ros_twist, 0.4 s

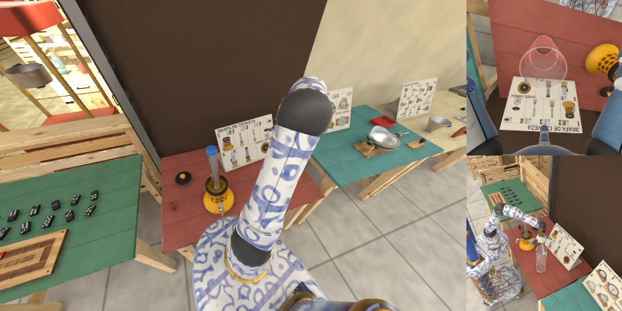R 286 -415 354, 2 0 -100, 60 80 1, 142, tips 0 -109 127, 96 55 129, -95 55 129. Base. Camera 3 104 873, 54 -40 -74, -60 -80 0

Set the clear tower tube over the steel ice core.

twist: {linear: {x: -0.016, y: -0.012, z: -0.108}, angular: {x: 0.00, y: 0.00, z: 0.00}}
gripper: {position: 0.142}
thumb: {thumb_x: 0.000, thumb_y: 0.000, thumb_z: 0.000}
index: {index_x: 0.000, index_y: 0.000, index_z: 0.000}
middle: {middle_x: 0.000, middle_y: 0.000, middle_z: 0.000}
cmd_vel: {linear: {x: 0.000, y: 0.000}, angular: {z: 0.000}}
